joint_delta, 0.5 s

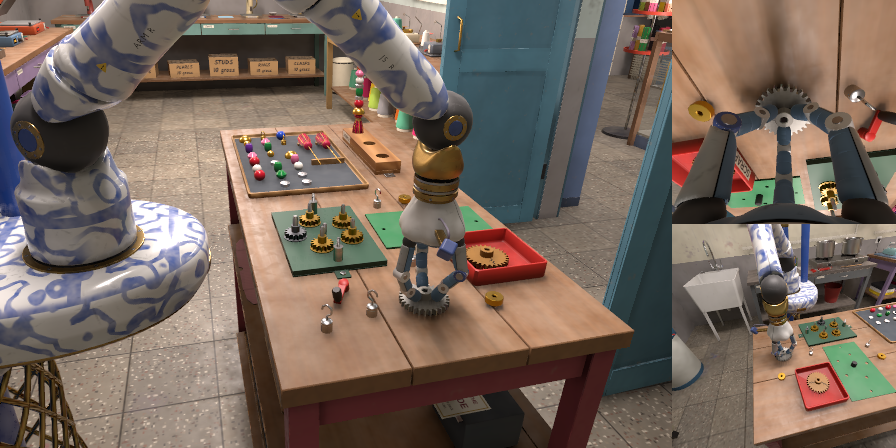R joints 36 42 26 98 -23 45 -136, 529 -139 877, 1 1 -100, -73 68 0, 20, tips 0 -17 147, 15 9 147, -17 9 147. Torso joints 544. Base. Camera 219 -740 1300, 25 87 -44, 96 -27 2

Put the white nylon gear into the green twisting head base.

R503411535532540555516481t500517492i482490489m520489489 B500500500
